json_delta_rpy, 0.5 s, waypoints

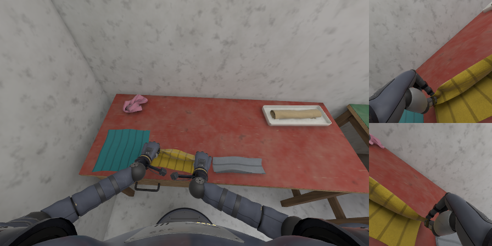R 414 -74 872, 34 -8 -94, 91 -20 35, 0, tips 15 38 124, 17 50 125, 7 45 63, -10 43 56, -22 42 51. L 469 144 860, 33 -7 -94, -92 20 -34, 0, tips 16 -37 124, 17 -51 125, 6 -45 63, -10 -43 56, -22 -41 51. Base. Head 0 54. Camera 123 0 1607, 58 0 -81, 0 -100 0

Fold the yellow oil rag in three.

{"right": {"position": {"x": -24.7, "y": 5.6, "z": -23.5}, "rotation": {"roll": -2.8, "pitch": -11.9, "yaw": 0.3}, "thumb": {"thumb_x": 5.5, "thumb_y": 36.6, "thumb_z": -19.5}, "index": {"index_x": 7.9, "index_y": -34.8, "index_z": -21.8}, "middle": {"middle_x": 0.0, "middle_y": -0.2, "middle_z": 0.6}, "ring": {"ring_x": -0.2, "ring_y": 0.4, "ring_z": -0.3}, "little": {"little_x": 0.7, "little_y": -1.0, "little_z": 0.3}}, "left": {"position": {"x": -22.1, "y": 6.1, "z": -18.3}, "rotation": {"roll": -2.5, "pitch": -11.9, "yaw": 0.2}, "thumb": {"thumb_x": 4.9, "thumb_y": -37.0, "thumb_z": -20.0}, "index": {"index_x": 8.1, "index_y": 35.8, "index_z": -22.0}, "middle": {"middle_x": 0.0, "middle_y": 0.2, "middle_z": 0.6}, "ring": {"ring_x": -0.1, "ring_y": -0.2, "ring_z": -0.1}, "little": {"little_x": 0.4, "little_y": 0.0, "little_z": -0.1}}, "head": {"pan": -0.1, "tilt": 0.0}}
